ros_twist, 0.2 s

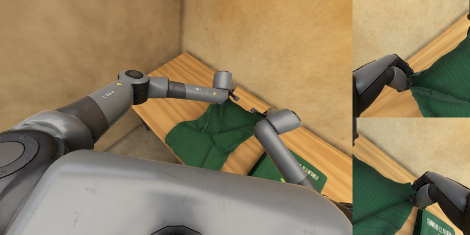R 445 -379 183, 3 -2 -100, 79 -62 4, 0, tips 16 50 119, 25 58 124, 6 59 125, -13 52 121. L 585 -206 181, 4 -3 -100, -79 61 -5, 0, tips 16 -47 120, 25 -59 124, 6 -58 124, -13 -53 121. Base. Head 9 62. Camera 114 10 733, 46 7 -88, 16 -99 0

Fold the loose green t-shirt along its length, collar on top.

right_twist: {linear: {x: 0.002, y: 0.016, z: -0.001}, angular: {x: 0.00, y: 0.00, z: 0.04}}
right_gripper: {position: 0.000}
right_thumb: {thumb_x: 0.000, thumb_y: 0.000, thumb_z: 0.000}
right_index: {index_x: 0.000, index_y: 0.000, index_z: 0.000}
right_middle: {middle_x: 0.000, middle_y: 0.000, middle_z: 0.000}
right_ring: {ring_x: 0.000, ring_y: 0.000, ring_z: 0.000}
left_twist: {linear: {x: -0.004, y: 0.020, z: 0.002}, angular: {x: 0.00, y: 0.00, z: 0.04}}
left_gripper: {position: 0.000}
left_thumb: {thumb_x: 0.000, thumb_y: 0.000, thumb_z: 0.000}
left_index: {index_x: 0.000, index_y: 0.000, index_z: 0.000}
left_middle: {middle_x: 0.000, middle_y: 0.000, middle_z: 0.000}
left_ring: {ring_x: 0.000, ring_y: 0.000, ring_z: 0.000}
cmd_vel: {linear: {x: 0.010, y: 0.000}, angular: {z: -0.06}}
head: {pan: 0.00, tilt: 0.00}
